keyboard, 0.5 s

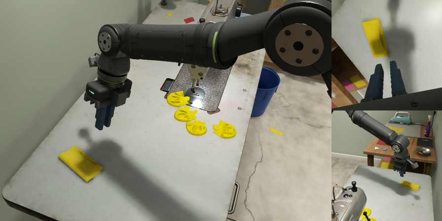R -134 590 528, -21 95 -25, 60 33 73, 15. Camera 718, 3 71 70, 100 -5 0

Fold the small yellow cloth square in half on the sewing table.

esc
